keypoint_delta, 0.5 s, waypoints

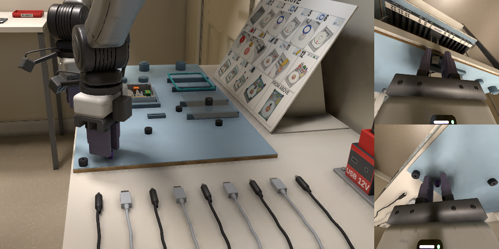R -135 313 618, 0 100 0, 31 0 95, 20. L -242 313 844, 0 100 0, -44 0 90, 26. Base. Camera 347, 1 40 92, 100 -3 0

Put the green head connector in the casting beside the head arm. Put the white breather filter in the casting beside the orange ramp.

R500500500506500519494500481 L500500500505500488494500512 B500500500
